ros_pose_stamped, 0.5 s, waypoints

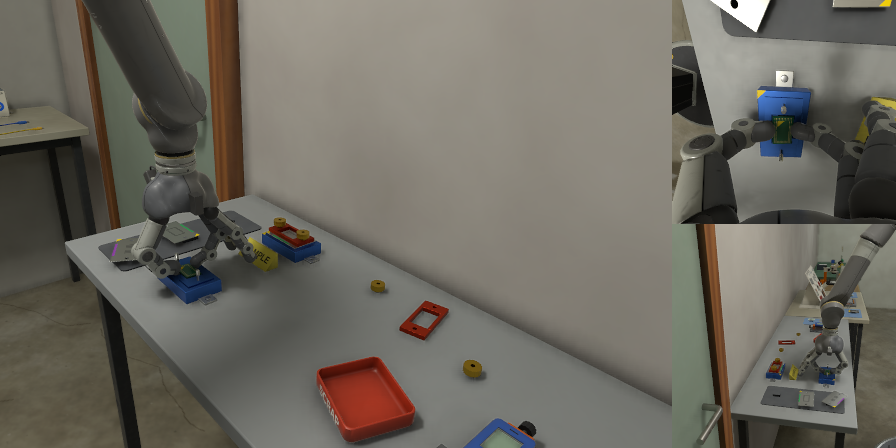R 484 303 29, 1 0 -100, 96 29 1, 18, tips 0 -23 158, 30 107 169, 0 19 161, -30 107 169. Camera 375 -474 457, 41 82 -41, 90 -43 4
pose: {position: {x: 0.4837, y: 0.3032, z: 0.0289}, orientation: {x: 0.594, y: 0.804, z: 0.004, w: 0.002}}
gripper: {position: 0.0184}
thumb: {thumb_x: 0.0000, thumb_y: -0.0232, thumb_z: 0.1576}
index: {index_x: 0.0303, index_y: 0.1072, index_z: 0.1694}
middle: {middle_x: 0.0000, middle_y: 0.0186, middle_z: 0.1605}
ring: {ring_x: -0.0303, ring_y: 0.1072, ring_z: 0.1694}

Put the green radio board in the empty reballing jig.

pose: {position: {x: 0.4839, y: 0.3040, z: 0.0287}, orientation: {x: 0.593, y: 0.805, z: 0.001, w: 0.003}}
gripper: {position: 0.0293}
thumb: {thumb_x: 0.0000, thumb_y: -0.0282, thumb_z: 0.1575}
index: {index_x: 0.0303, index_y: 0.1068, index_z: 0.1695}
middle: {middle_x: 0.0000, middle_y: 0.0237, middle_z: 0.1607}
ring: {ring_x: -0.0303, ring_y: 0.1068, ring_z: 0.1695}
